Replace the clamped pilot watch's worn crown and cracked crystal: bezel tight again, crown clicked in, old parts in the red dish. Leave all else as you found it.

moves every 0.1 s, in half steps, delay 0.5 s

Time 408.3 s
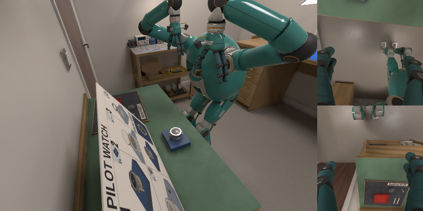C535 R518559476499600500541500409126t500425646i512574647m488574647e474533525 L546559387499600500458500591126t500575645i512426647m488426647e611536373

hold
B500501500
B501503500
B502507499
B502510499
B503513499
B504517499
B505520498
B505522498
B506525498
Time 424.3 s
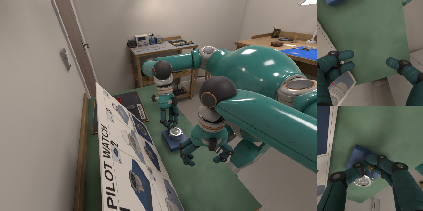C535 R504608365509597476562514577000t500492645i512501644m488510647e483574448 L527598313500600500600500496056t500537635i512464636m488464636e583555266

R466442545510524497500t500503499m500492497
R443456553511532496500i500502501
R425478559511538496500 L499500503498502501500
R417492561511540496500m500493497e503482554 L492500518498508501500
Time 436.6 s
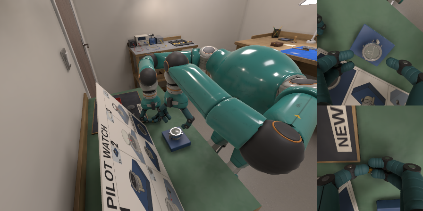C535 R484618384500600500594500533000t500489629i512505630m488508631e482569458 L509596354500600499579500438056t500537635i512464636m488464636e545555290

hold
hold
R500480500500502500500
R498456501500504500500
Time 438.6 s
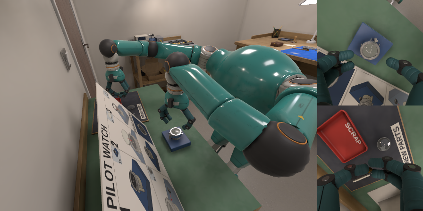C535 R442594409501600500599499485000t500489629i512505630m488508631e484554467 L510596352500600500579500439056t500537635i512464636m488464636e546555289

hold
hold
R500520500e502502508 L500516500500512500500
R500542500 L500532500500522500500
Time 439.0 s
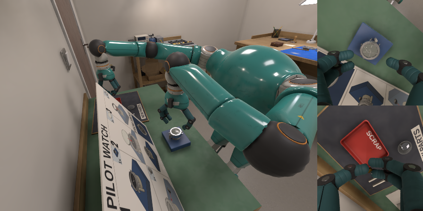C535 R430595415501600500597499476000t500489629i512505630m488508631e484555463 L510596352500600499579500439056t500537635i512464636m488464636e546555289

R500558500m500496498 L500538500502524499500
R500564500 L500536500502520499500
R500554500 L500530500500512500500
R500542500 L500524500
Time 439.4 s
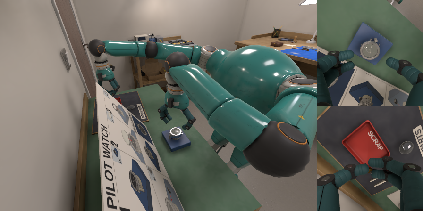C535 R429595415500600500597500477000t500489629i512505630m488508631e484554462 L510596352500600500579500438056t500537635i512464636m488464636e546555289

R500532500498500501500 L500512500
R500526500
R500514500
L500500500
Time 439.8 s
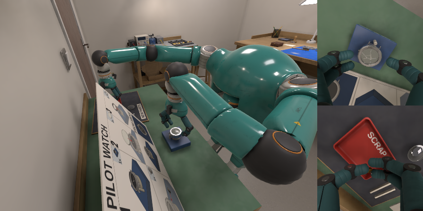C535 R429607416500600501597500477000t500489629i512505630m488508631e483559465 L510604352500600500568500426056t500537635i512464636m488464636e546559288

hold
hold
Rt500501500m500498499 L500502500t500495494i500505495m500505495
Rt500499500m500499500 L500504500
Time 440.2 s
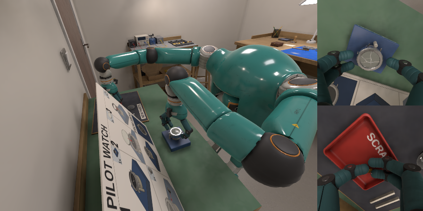C535 R429614416500600500597500477000t500489629i512505630m488508631e483563466 L510606352500600500567500426056t500537635i512464636m488464636e546561288

Rt500498500i500502500m500502500 L500506500i500505496m500505496
Rt500497500i500503500m500503500 L500506500i500504498m500504498
Rt500496500i500505500m500505500 L500506500t500499500
R500498500t500495500i500509500m500507500 Li500505500m500505500
R500484500i500508501 L500502500t500498500i500501500m500505500
R500468500t500498500 L500500500500498500500t500497500m500499500
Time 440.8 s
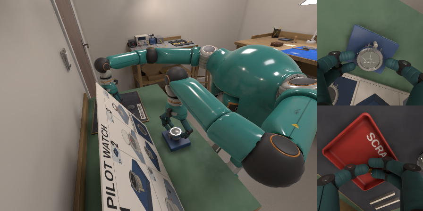C535 R429614415500600500597500477001t500489629i512505630m488508631e483563466 L510607352500600500567500426049t500533631i512468632m488468632e546561288

R502454499 L502500499500490500500t500499500i500502499m500501499
R510450497 L502500499500480500500t500495499i500506498m500505498
R534450495i500501500 L500502500500470500500t500492498i500509497m500510497
R559454490e509472532 L499500498500462500500t500491497i500510497m500510497
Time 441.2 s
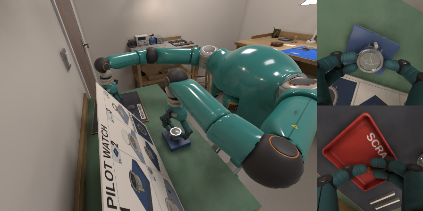C535 R429614415500600500597500477009t500485630i512510630m488513631e483563466 L510608352500600500567500426044t500532629i512471631m488471631e546562288

R578462488 L501500497500450500500t500489496i500510497m500511497
R591468485 L502502499500436500500i500510497m500511497
R595472485 L502502499498418501500
R595472485 L502502499500404500500
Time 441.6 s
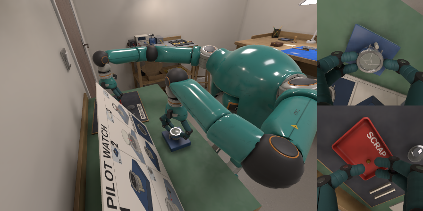C535 R430605415499600500597501477016t500483630i512515631m488516631e484559466 L510608352500600500573500431042t500531629i512472630m488472630e546562288

R595472485 L502502499500396500500e502488499
R595472485e505482513 L502502499500394500500
R595474485e507478508 L502502499500394500500e502492499
R594472483498500497500e505478501 L502502499500394500500
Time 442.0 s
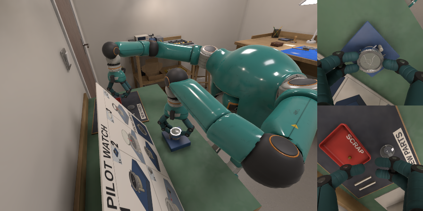C535 R446597413499600500597501477016t500483630i512516631m488516631e486555473 L510608352500600500592500462039t500530629i512474630m488474630e546561288

R591474482 L502502499500394500500
R583474485 L500502500500394500500
R563482489 L500502500500394500500
R543488494 L501502502500394500500e501486502
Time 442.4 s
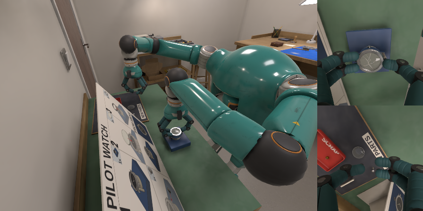C535 R467591410499600500597501477016t500483630i512516631m488516631e487552478 L510608352500600500594500534039t500530629i512474630m488474630e546559288

R521494497 L501502502499394498500
L501502502500394500500
L500502500498394501500
L500502500498394501500t500491496i500508497m500509497
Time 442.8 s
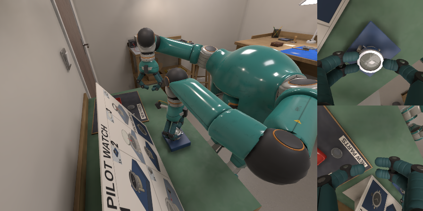C535 R486586407499600500597501477016t500483630i512516631m488516631e488548478 L510608352500600500542500591039t500530629i512474630m488474630e547558288

L500502500500394500500
L498502501500394500500e501488502
L498502501499394498500
R500500500 L498502501500394500500
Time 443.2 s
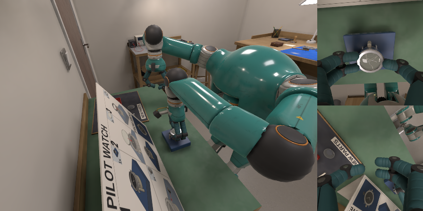C535 R492584406500600500597500477016t500483630i512516631m488516631e488547477 L510608352500600500465500594039t500530629i512474630m488474630e547556288

L497502499500396500500e503484501
L499502498500396500500
L499502498500394500500
L499502498500394500500
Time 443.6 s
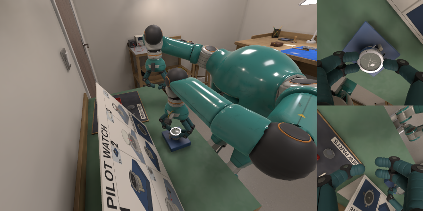C535 R492584406500600500597500477016t500483630i512516631m488516631e488547477 L510608352500600500409500541039t500530629i512474630m488474630e547554288

L499502498500394500500
L499502498500396500500
L499502498499406498500
L499502498499416498500
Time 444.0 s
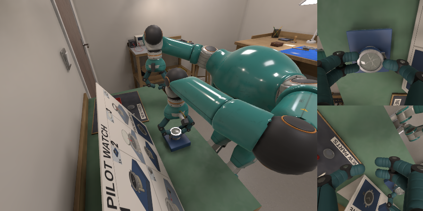C535 R492584406500600500597500477016t500483630i512516631m488516631e488547477 L510608353500600501407500465039t500530629i512474630m488474630e548551288

L501502497498430501500e503488501
L501502497498446501500
L501502497500470500500
hold
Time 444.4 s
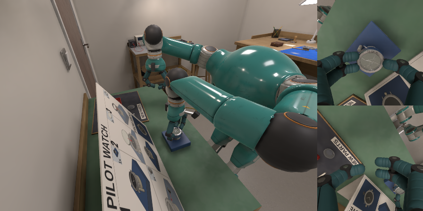C535 R492584406500600499597500477016t500483630i512516631m488516631e488547477 L510608353499600501459501409039t500530629i512474630m488474630e549549288

hold
Rt500497500i500503500m500503500 L501500497t500493497i500506498m500507498
L501498497t500498499i500502499m500502499
L501494497t500501500i500499500m500499500
